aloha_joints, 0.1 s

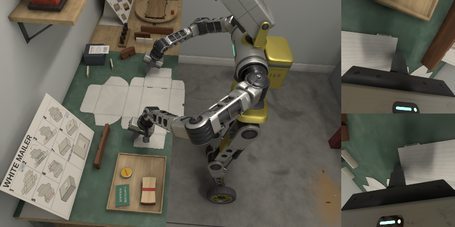R joints 47 42 -61 94 41 -72 138, 536 -217 15, 43 0 -90, -90 1 -43, 0. L joints 87 48 -117 94 59 -46 154, 538 258 15, 44 0 -90, 90 0 44, 0. Torso joints 471. Base. Camera 351 977 1082, 1 -64 -77, -100 -6 4
[1.519, 0.831, -2.047, 1.633, 1.026, -0.796, 2.685, 0.00, 0.824, 0.727, -1.063, 1.648, 0.709, -1.259, 2.406, 0.00, 0.471, 0.000, 0.000, 0.000]

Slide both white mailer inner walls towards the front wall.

[1.516, 0.829, -2.053, 1.630, 1.041, -0.799, 2.676, 0.00, 0.823, 0.724, -1.066, 1.642, 0.719, -1.266, 2.403, 0.01, 0.470, 0.000, 0.000, 0.000]
